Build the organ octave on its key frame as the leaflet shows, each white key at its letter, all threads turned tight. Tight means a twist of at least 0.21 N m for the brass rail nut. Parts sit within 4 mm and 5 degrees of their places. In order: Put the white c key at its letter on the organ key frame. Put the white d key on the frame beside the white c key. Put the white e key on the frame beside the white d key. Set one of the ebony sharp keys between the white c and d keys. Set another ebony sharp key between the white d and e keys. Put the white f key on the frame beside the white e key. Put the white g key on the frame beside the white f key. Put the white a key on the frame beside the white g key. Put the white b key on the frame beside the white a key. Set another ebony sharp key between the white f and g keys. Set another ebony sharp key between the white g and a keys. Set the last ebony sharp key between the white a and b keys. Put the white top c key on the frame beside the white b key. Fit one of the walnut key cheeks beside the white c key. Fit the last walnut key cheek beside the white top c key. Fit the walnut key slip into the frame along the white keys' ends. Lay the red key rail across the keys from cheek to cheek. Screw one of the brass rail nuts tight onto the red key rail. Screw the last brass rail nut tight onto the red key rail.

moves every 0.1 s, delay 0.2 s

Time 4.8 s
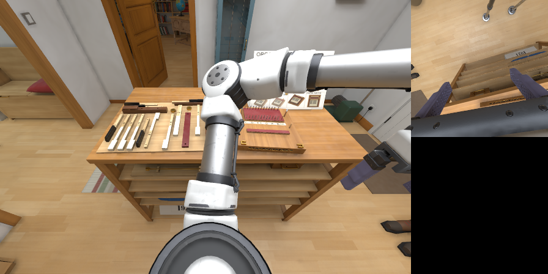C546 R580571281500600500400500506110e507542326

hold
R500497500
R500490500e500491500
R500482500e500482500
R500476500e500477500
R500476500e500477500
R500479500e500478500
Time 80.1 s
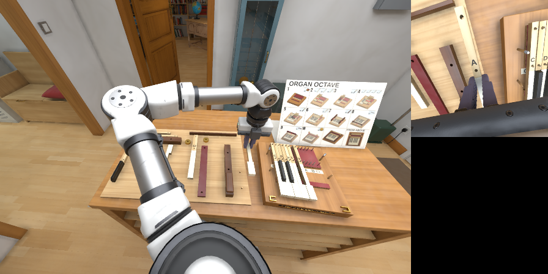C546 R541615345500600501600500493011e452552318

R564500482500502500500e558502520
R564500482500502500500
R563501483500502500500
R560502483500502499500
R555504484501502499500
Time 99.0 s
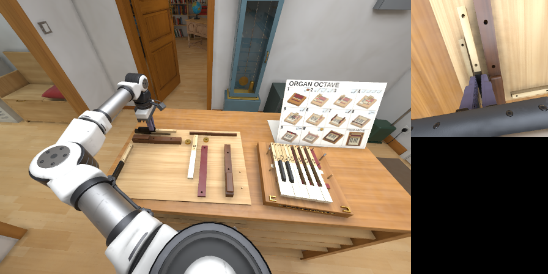C546 R430622383499600501497501400009e420571292

R542480485500488500500
R552490481500486500500
R558496480499485499500
R560500479499484499500
R560500479500484499500
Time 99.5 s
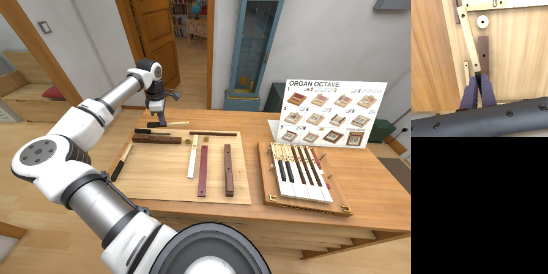C546 R447610377499600502513502401009e420564291

R560500479500484499500
R560500479500484499500
R561501480500484499500
R561500480500484499500
R560500479499483499500
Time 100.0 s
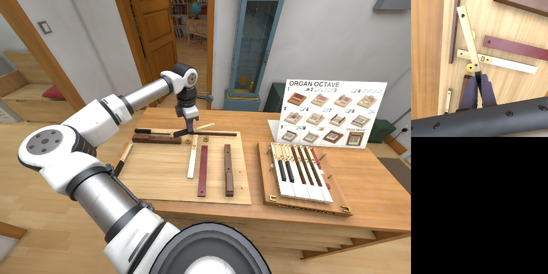C546 R478610366499600501540501408009e424561294

R559500479499483499500
R559500480500484500500
R560500480500484500500e528492526
R560500480500484499500
R559500479500484499500
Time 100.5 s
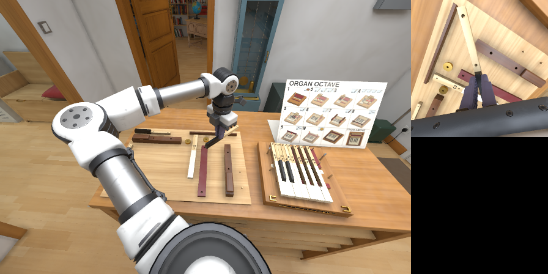C546 R513610355499600501567501426009e434555305

R559500479500484500500
R560500480500484500500
R560500480500484499500e546494523
R560500480500484499500e547508525
R559500479500484499500e550507522
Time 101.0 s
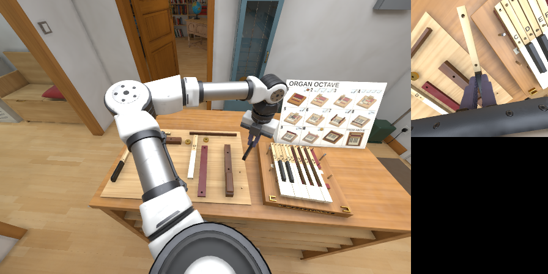C546 R544611344500600501586501448009e454550319

R560500480500483499500e554500517
R558501480500484500500
R555502481500485500500
R544505485500488500500
R529507490500492499500
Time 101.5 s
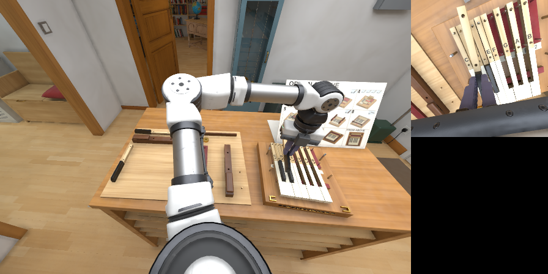C546 R575611333500600500597500475009e482550329

R515508495500496499500
R508506497500498499500
R505503499
hold
R500500500
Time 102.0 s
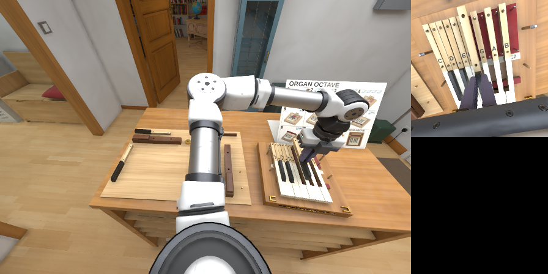C546 R587614329501600500599499486009e496550330

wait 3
R500506501500499500500
R500512501
R500514500
R500511500
R500509500
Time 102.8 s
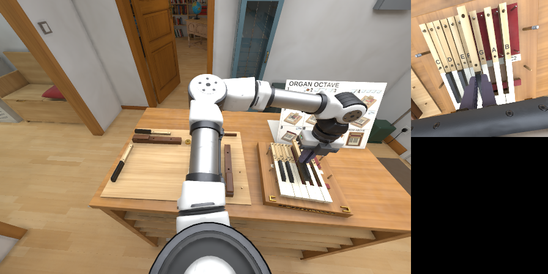C546 R587617330501600500599499487009e496552330

R500510500
R500511500
R500511500
R500507499
hold
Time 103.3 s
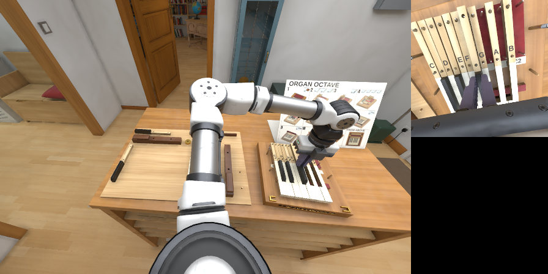C546 R587623330501600500599499487009e496554331

hold
hold
R500500500500500500510
R500500500500500500507
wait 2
R500494500
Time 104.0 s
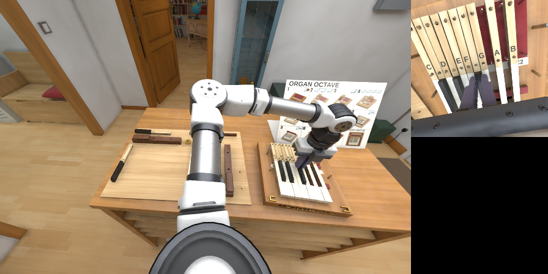C546 R587624330501600500599499487011e497555331

R500483501
R493476503500501500504
R481477507501505500500
R466484512500509500500
R452492517500512500500
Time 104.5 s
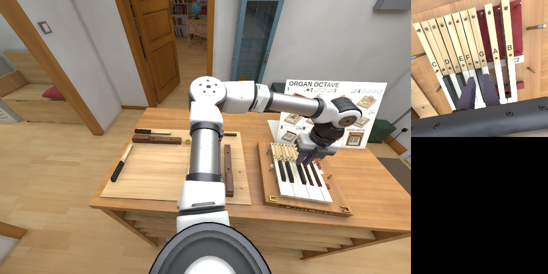C546 R586619330501600500599499486016e495552331

R443497521500514501500
R440499522500515501500e444509489
R440500522500516500500
R440501522500516500500
R439500522500516501500
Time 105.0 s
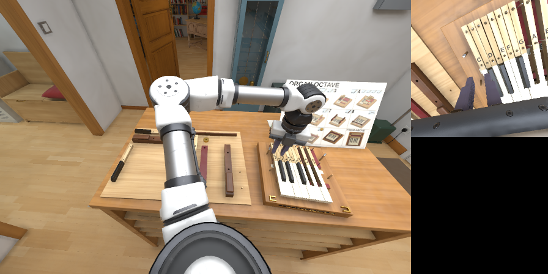C546 R565614338500600501595500468020e471552327

R440500522500516501500
R440500522500516501500
R439500522500515501500
R439500522500515500500
R439500522500516500500
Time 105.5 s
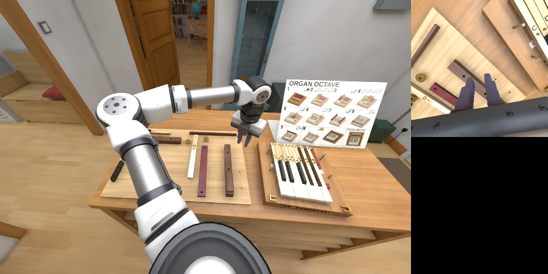C546 R530614350500600501580500440020e446557315

R440500522500516501500
R440500522500516501500
R440500522500516501500
R439500522500516500500
R439500522500516501500
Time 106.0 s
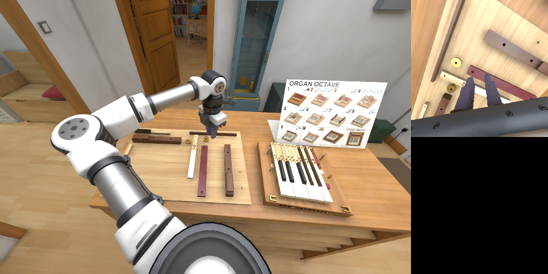C546 R498614361500600501560500420020e429562302

R439500522500516501500
R440500522500516501500
R440501522500516500500
R440501523500516500500
R439500523501516501500
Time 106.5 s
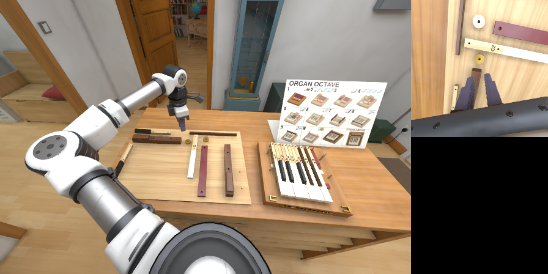C546 R466614373500600500535500406020e422565294

R440500522501516501500
R441502522501515501500
R447509520500514501500
R456519517500512501500
R469526513500509501500
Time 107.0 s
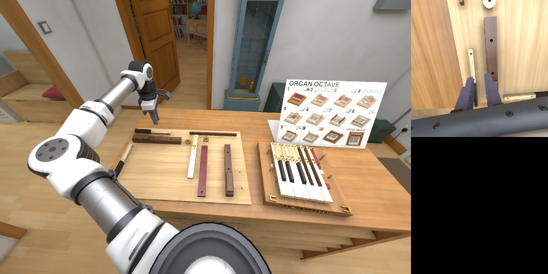C546 R434614384500600501507501400020e422567295

R483527508501505501500
R494520504
R499510501
hold
R501500500500500500500
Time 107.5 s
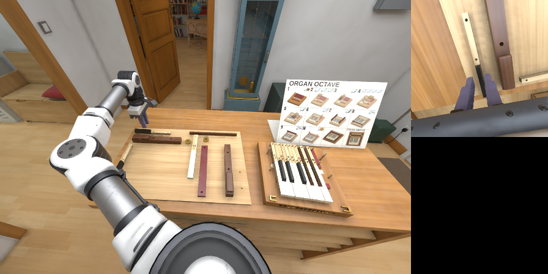C546 R420625389500600501494500400020e425573299

hold
R500504501
R501513501
R501520500
R501521500
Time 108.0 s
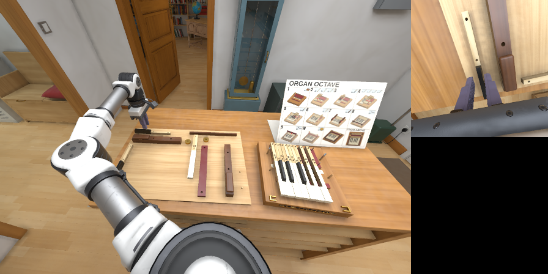C546 R420627389499600501494501400020e425574299

R500515500500500500480
hold
hold
hold
hold
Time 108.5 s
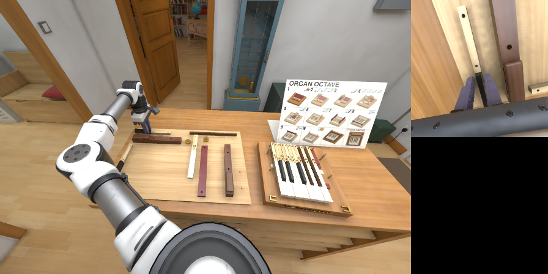C546 R420634389499600501494500400014e424577299

hold
R500494500
R500483500
R500472500
R501465499
R507463497500499500500
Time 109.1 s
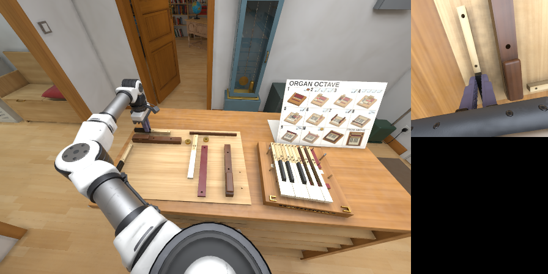C546 R420631389499600501494501400010e424576299

R517463494500496500500
R531469489500492500500
R545480484500488500500e494492491
R555491481500486500500
R559498479499485499500
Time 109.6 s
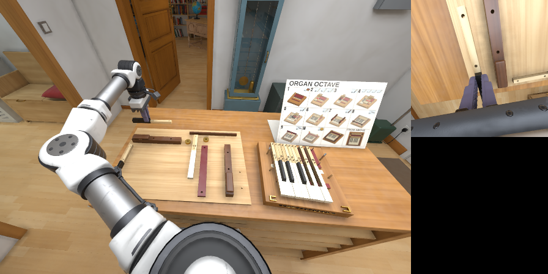C546 R427613387499600501500501400010e424567297

R561500478499485499500
R562500478500485499500
R562500478500485499500
R562501478500485499500
R562501478500485499500
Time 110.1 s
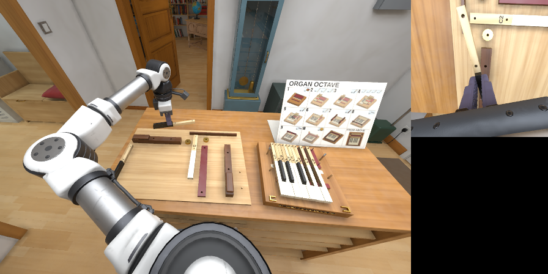C546 R457611377499600501525501403010e422565293

R562500478500485499500
R561500478499485499500
R561500479499485499500
R562500479500485499500
R561500478500485499500
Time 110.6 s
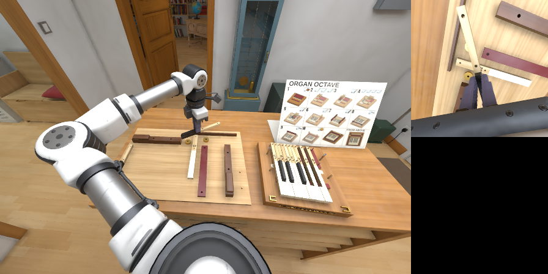C546 R489611365499600501550501414010e427562299

R561500478500484499500
R560500478500484500500e532493526
R561500479500485500500
R561500479500485499500
R560500479500485499500
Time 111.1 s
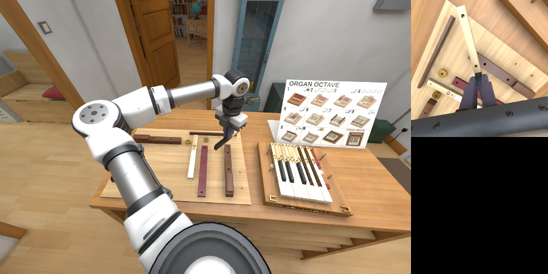C546 R521611354500600501572501431010e441557312

R560500478500485499500
R561500478500485499500
R561500479500485500500
R561500479500485500500
R560500479500484499500
